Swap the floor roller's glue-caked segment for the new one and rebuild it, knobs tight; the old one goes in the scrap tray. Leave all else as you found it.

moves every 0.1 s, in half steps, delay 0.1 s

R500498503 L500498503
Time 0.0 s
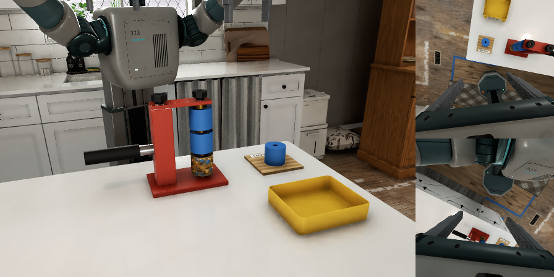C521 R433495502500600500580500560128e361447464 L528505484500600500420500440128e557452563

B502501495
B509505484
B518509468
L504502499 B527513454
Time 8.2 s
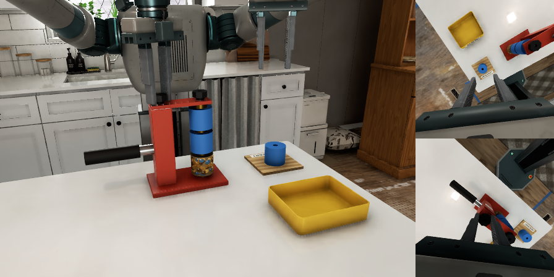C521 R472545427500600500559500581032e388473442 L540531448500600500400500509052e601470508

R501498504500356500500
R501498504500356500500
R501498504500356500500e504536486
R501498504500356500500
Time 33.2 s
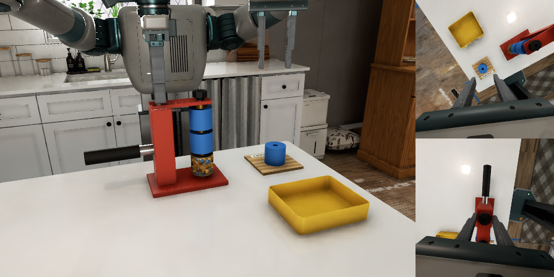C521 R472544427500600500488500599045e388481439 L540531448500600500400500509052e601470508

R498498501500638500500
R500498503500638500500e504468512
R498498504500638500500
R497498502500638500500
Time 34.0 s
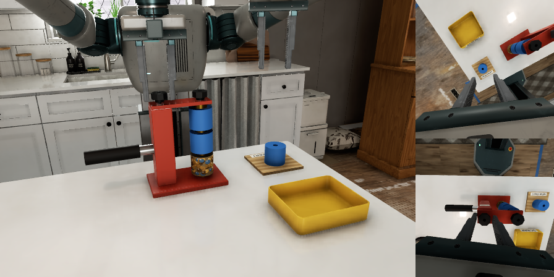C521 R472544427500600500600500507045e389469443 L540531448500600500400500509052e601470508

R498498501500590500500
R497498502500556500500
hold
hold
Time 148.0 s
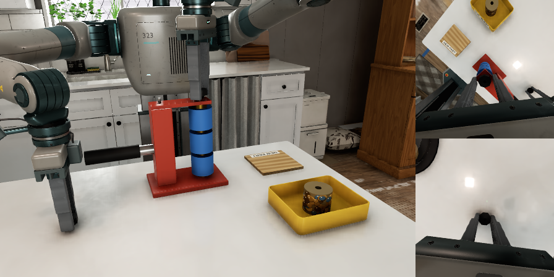C521 R428596387500600500476500597032e362519440 L495544433500600500479500402046e569481475

L500498503500356500500e492468509
L500498503498356501500
L501498502498356501500
L502498503500358500500e487462513
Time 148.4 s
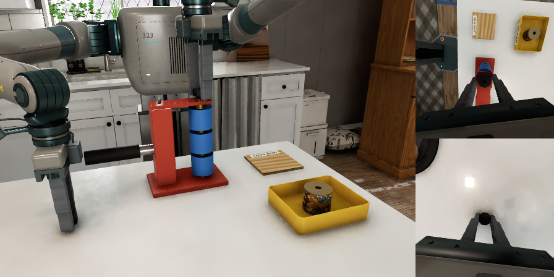C521 R428596387500600500476500597032e362518440 L495544433500600500558500419046e568475477

L502498503500358500500
L500498503500356500500
L500498503498356501500
L502498503500356500500
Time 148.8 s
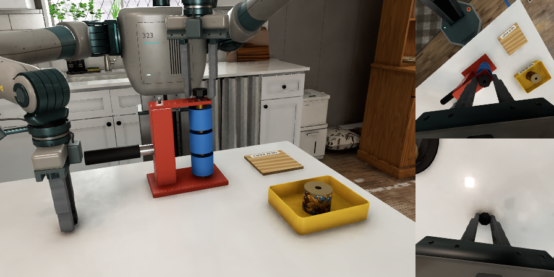C521 R428596387500600500476500597032e362519440 L495544433500600500599500488046e566468479

L502498503500356500500e478456515
L502498503500356500500
L500498503500358500500
L500498503500358500500
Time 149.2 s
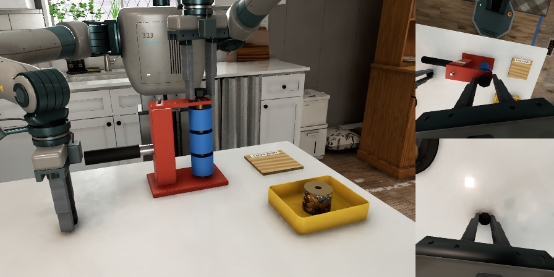C521 R428596387500600500476500597032e362518440 L495544433500600500575500566046e563460482

L501498502500366500500
L502496503499404498500
L502498503500448500500
hold
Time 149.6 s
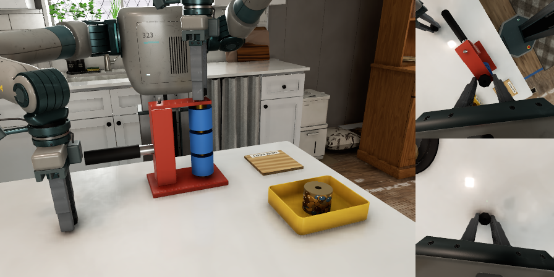C521 R428596387500600500476500597032e362518440 L495544433500600500508500600046e559453485

hold
hold
hold
L500498503499506498460
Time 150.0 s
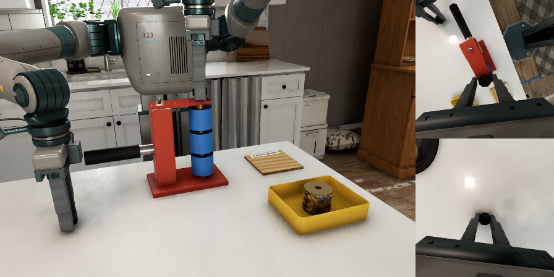C521 R428596387500600500476500597032e362518440 L495544433500600500500500600046e559453485

L500498503499520498460
L501498504500558500462
L501498504500598500500e520536484
L501498504500628500500
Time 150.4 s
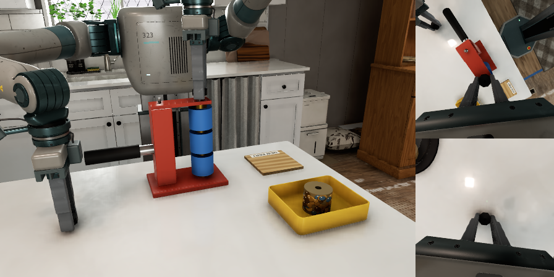C521 R428596387500600500476500597032e362518440 L495544433500600500519500598032e559454485

L501498504500640500500
L501498504500644500500
L501498504500644500500
L501498504500644500500e518548481
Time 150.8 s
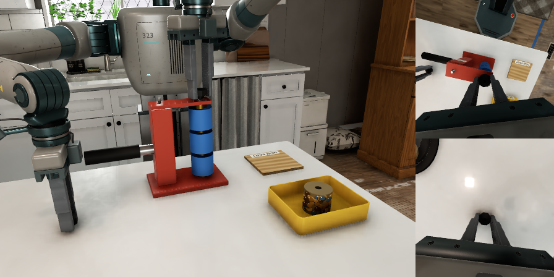C521 R428596387500600500476500597032e362518440 L495544433500600500584500555032e564461482

L502498506500644500500
L502498506500644500500
L502498506500644500500
L504498505500644500500e511546481
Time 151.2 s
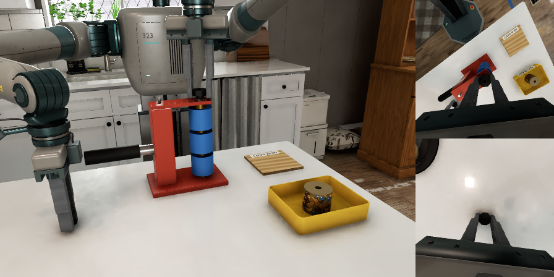C521 R428596387500600500476500597032e362519440 L495544433500600500597500475032e567469479

L504498505500644500500
L504498505500644500500
L504498505500644500500e506540485
L504498505500644500500
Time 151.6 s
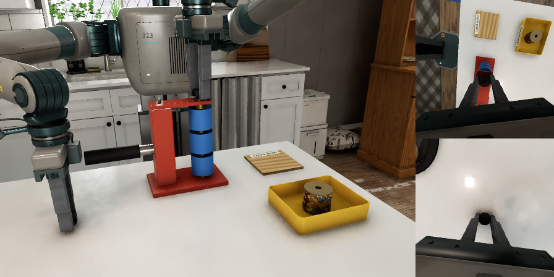C521 R428596387500600500476500597032e362518440 L495544433500600500546500411032e569476476

L505498503500644500500
L505498503500644500500
L505498503500644500500e500534487
L505498503500644500500
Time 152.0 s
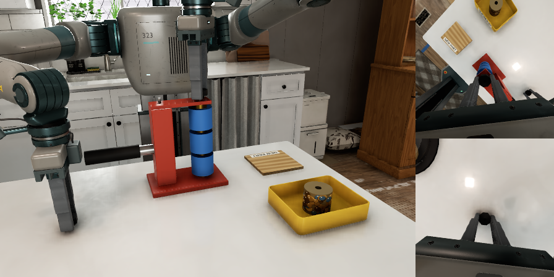C521 R428596387500600500476500597032e362518440 L495544433500600500465500406032e570482474

L504498502499644498500
L504498502500644500500
L504498502500644500500
L504498502500642500500e498528491
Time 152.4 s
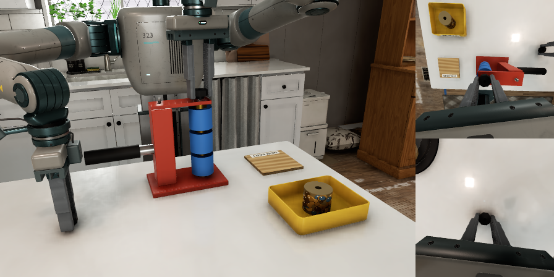C521 R428596387500600500476500597032e362518440 L495544434500600500407500464032e570487473

L504498502500642500500
L504498502500642500500
L504498502500636500500
L503498500500598500500
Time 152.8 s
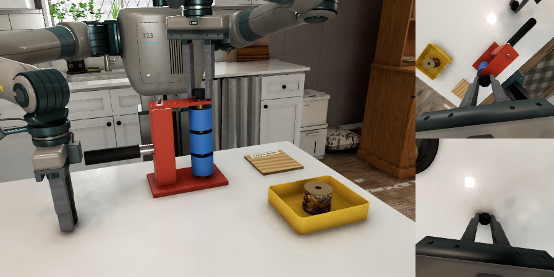C521 R428596387500600500476500597032e362519440 L495544434500600500410500544032e570492471

hold
L501498502
hold
hold
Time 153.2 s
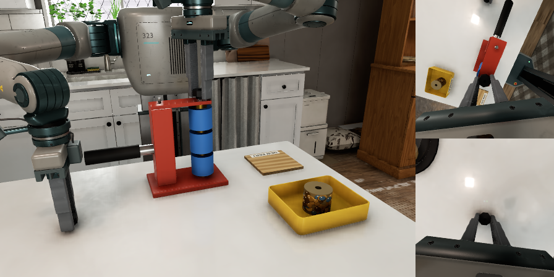C521 R428596387500600500476500597032e362519440 L495544434500600500429500571032e569494471

hold
L501498502500494500514
L501498502500480500500
L502498503500442500500e500486503
L501498504500402500500
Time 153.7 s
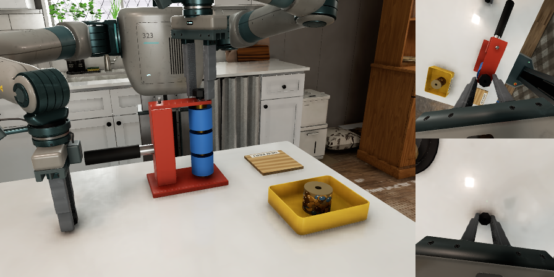C521 R428596387500600500476500597032e362519440 L495544433500600500427500568046e569494471

L501498504500372500500
L500498503498360501500
L501498502500358500500e501476507
L502498503500358500500
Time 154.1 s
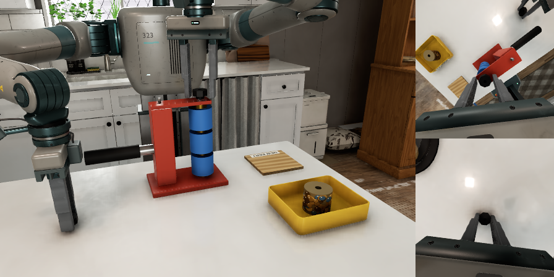C521 R428596387500600500476500597032e362518440 L495544433500600500401500511046e570491472

L502498503500356500500
L500498503500356500500e495472507
L500498503500356500500
L500498503500356500500
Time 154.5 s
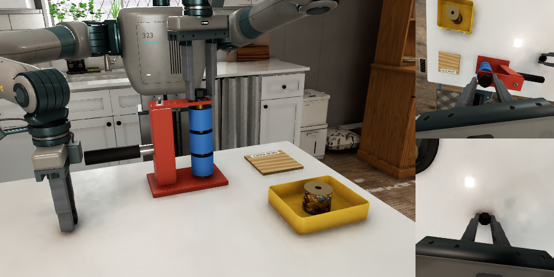C521 R428596387500600500476500597032e362519440 L495545433500600500425500434046e570486473

L501498502498356501500
L502498503498356501500e496466511
L502498503500358500500
L501498504500358500500
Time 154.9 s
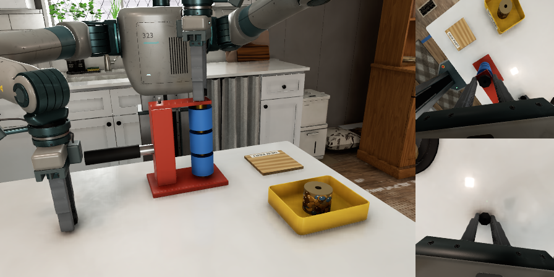C521 R428596387500600500476500597032e362519440 L495545433500600500500500400046e569480475

L500498503500358500500
L501498502500356500500
L501498502500356500500e489462512
L500498503500356500500
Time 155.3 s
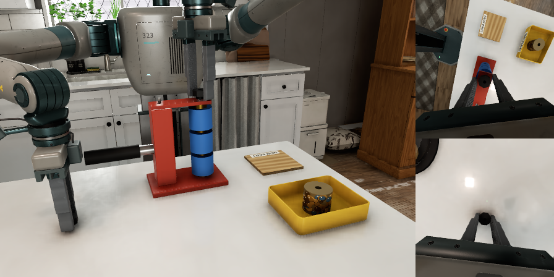C521 R428596387500600500476500597032e362519440 L495545433500600500574500432046e568474477

L500498503499356498500
L501498504499356498500
L502498503500356500500
L502498503498358501500e480458516
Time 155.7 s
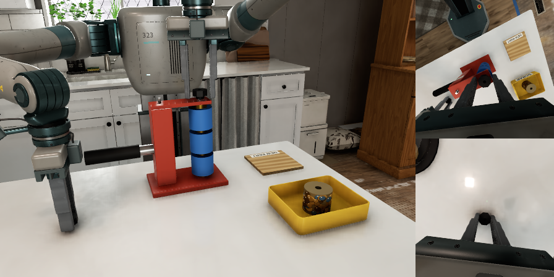C521 R428596387500600500476500597032e362518440 L495545433500600500600500510046e566467479

L501498502498358501500
L501498502499358498500
L501496502500356500500
L502498503500364500500
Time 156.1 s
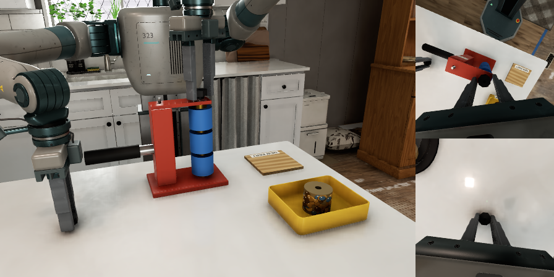C521 R428596387500600500476500597032e362519440 L495545433500600500560500580046e563459483

L502498503500404500500
L501498504500448500500
hold
L501498502
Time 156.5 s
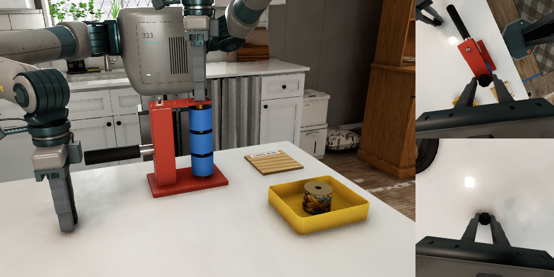C521 R428596387500600500476500597032e362519440 L495544433500600500502500600046e559454485

hold
hold
L502498503500508500460
L501498504500520500460
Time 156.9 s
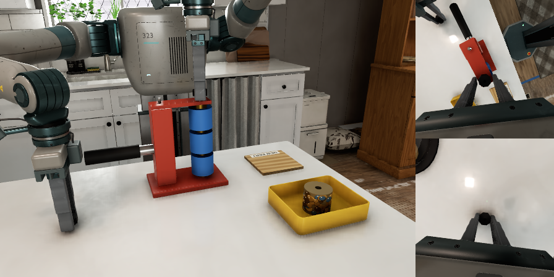C521 R428596387500600500476500597032e362519440 L495544433500600500500500600046e559453485

L501498504500558500467
L501498504500598500500e519536482
L501498504500628500500
L501500504500640500500
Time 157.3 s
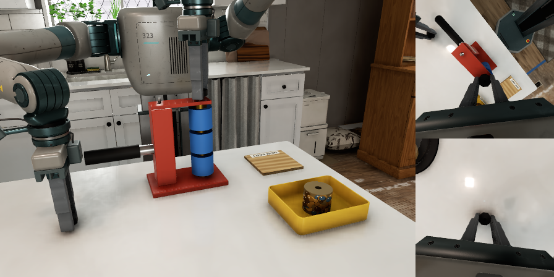C521 R428596387500600500476500597032e362519440 L495544433500600500536500593032e561456484

L501500504500642500500
L501500504500644500500e519550479
L501500504500644500500
L502500506500644500500
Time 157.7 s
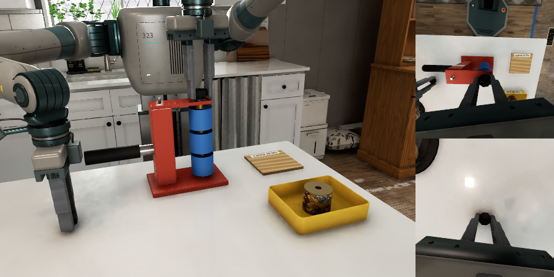C521 R428596387500600500476500597032e362518440 L495544433500600500593500536032e565464481

L502500506500644500500
L504500505500644500500
L504500505500644500500e509542483
L504500505500642500500
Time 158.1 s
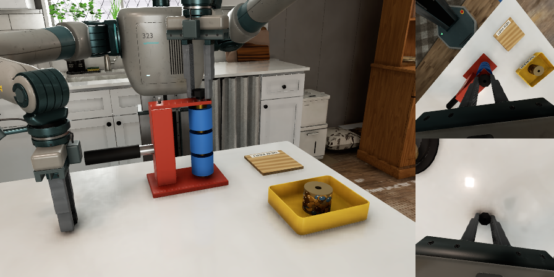C521 R428596387500600500476500597032e362519440 L495545433500600500589500455032e568472478

L504500505500642500500
L504500505500644500500
L504500505500644500500
L505500503500644500500e503536488
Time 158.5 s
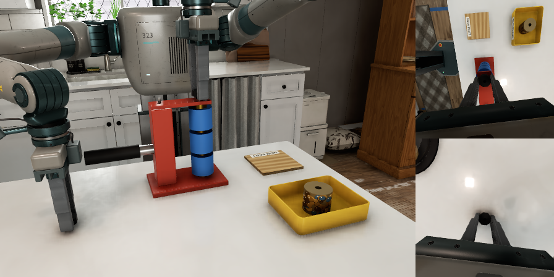C521 R428596387500600500476500597032e362518440 L495545433500600500526500404032e569478476

L505500503500644500500
L505500503500644500500
L505500503500642500500
L504500502500642500500
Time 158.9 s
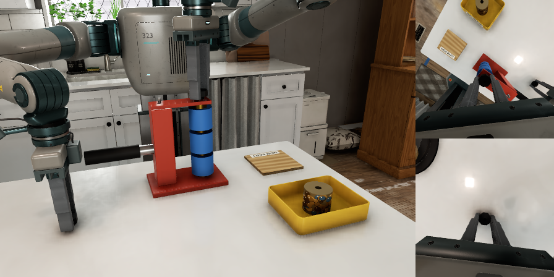C521 R428596387500600500476500597032e362519440 L495545433500600500446500416032e570484474

L504500502500644500500e500530490
L504500502500644500500
L504500502500644500500
L504500502500642500500
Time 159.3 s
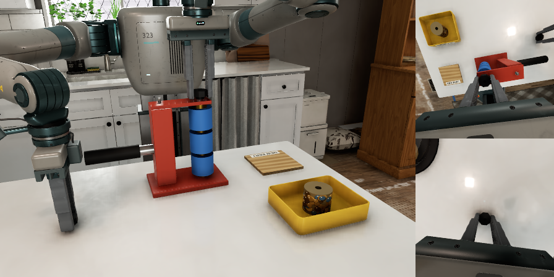C521 R428596387500600500476500597032e362518440 L495545434500600500401500484032e570489472

L504500502500642500500
L504500502500636500500e497524493
L503500500500598500500
hold
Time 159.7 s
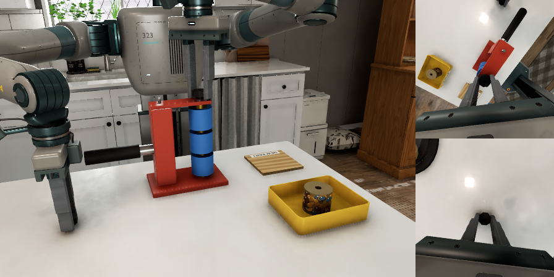C521 R428596387500600500476500597032e362519440 L495545434500600500420500560032e570493471

hold
hold
hold
hold
L501498502500500500500
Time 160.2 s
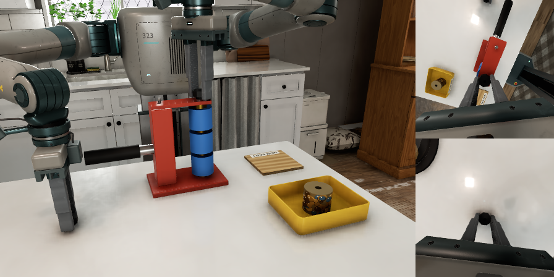C521 R428596387500600500476500597032e362519440 L495545434500600500430500571032e569494471

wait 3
L501498502500492500514
L501500502500478500500
L501500502500440500500
L501498504500402500500
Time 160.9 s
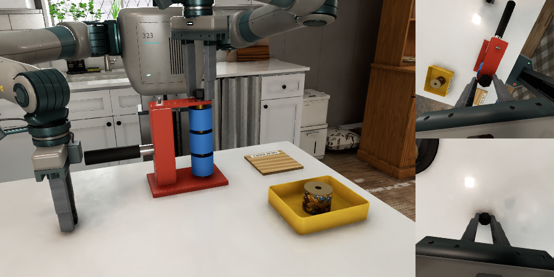C521 R428596387500600500476500597032e362519440 L495545433500600500425500566046e569494471

L501498504500372500500
L500496503498362501500e501474507
L501498502500358500500
L502498503500356500500
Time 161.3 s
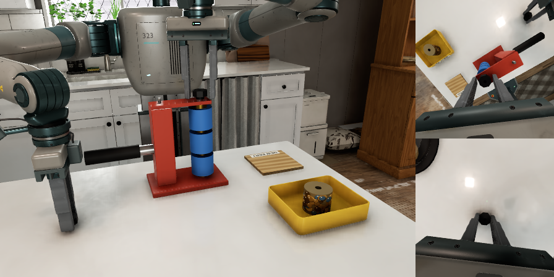C521 R428596387500600500476500597032e362519440 L495545433500600500400500501046e570491471

L502498503500356500500
L500498503500356500500e499472508
L500498503500356500500
L500498503500356500500
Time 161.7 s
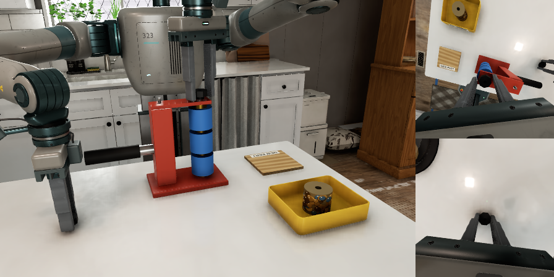C521 R428596387500600500476500597032e362519440 L495545433500600500433500426046e570486473

L501498502498358501500
L502498503498358501500e497470510
L502498503500356500500
L502498503500356500500
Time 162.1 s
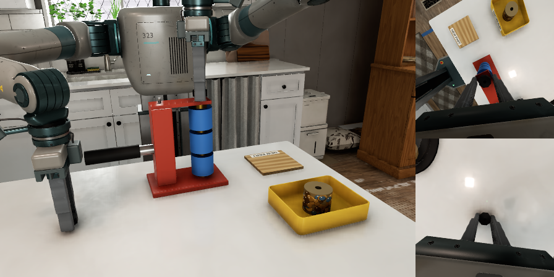C521 R428596387500600500476500597032e362519440 L495545433500600500509500400046e569481475

L500498503500356500500
L500498503500358500500e489464512
L500498503500358500500
L501498502500356500500
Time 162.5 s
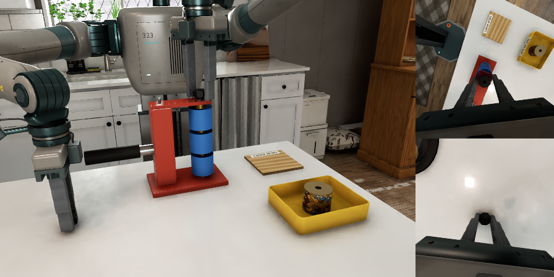C521 R428596387500600500476500597032e362518440 L495545433500600501580500440046e568475477

L501498502497356500500
L502498503499356498500
L501498504500356500500e483458514
L501498504500356500500
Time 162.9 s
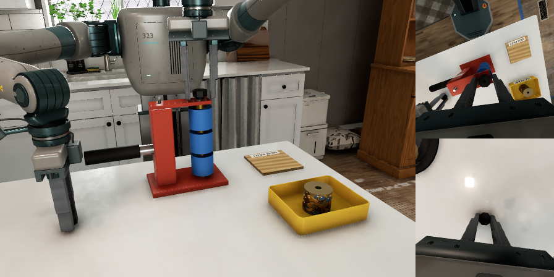C521 R428596387500600500476500597032e362519440 L495545433500600500598500520046e566468479

L501498502500356500500
L501498502500358500500
L501498502500358500500
L502498503500366500500
